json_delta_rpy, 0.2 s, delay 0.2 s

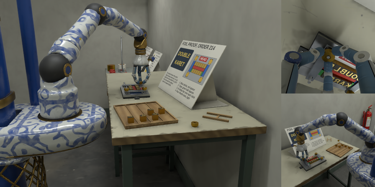R 428 450 48, -1 0 -100, 2 -100 0, 19, tips 0 -16 146, 16 7 146, -16 10 147. Base. Camera 236 -938 359, 13 96 -26, 99 -14 -2

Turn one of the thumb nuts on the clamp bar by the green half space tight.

{"arm": {"position": {"x": -0.7, "y": -0.3, "z": 0.0}, "rotation": {"roll": -0.1, "pitch": -0.2, "yaw": -1.3}, "grip": 0.03}}
